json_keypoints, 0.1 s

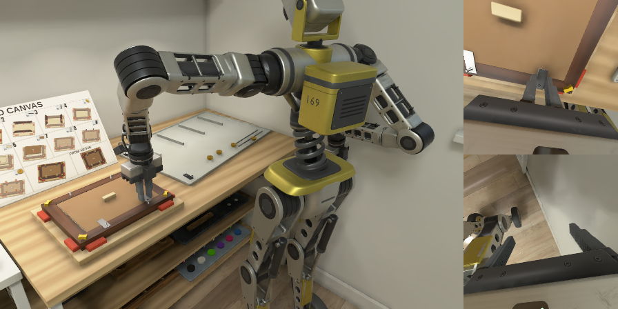R 113 -308 -16, -1 -20 -98, 11 -97 20, 110. L 188 473 70, 0 0 -100, 29 -96 0, 17. Base. Camera -622 699 637, 74 -49 -46, -54 -84 4
{"right": {"points": [114.3, -284.0, 102.0, 105.6, -244.8, -28.4, 119.6, -371.4, -2.7]}, "left": {"points": [187.7, 472.3, 190.3, 193.3, 455.1, 70.2, 182.6, 490.5, 70.3]}, "base": [0.0, 0.0, 0.000]}

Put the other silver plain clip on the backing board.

{"left": {"points": [187.6, 472.2, 186.3, 190.8, 463.2, 66.3, 185.0, 482.3, 66.3]}}
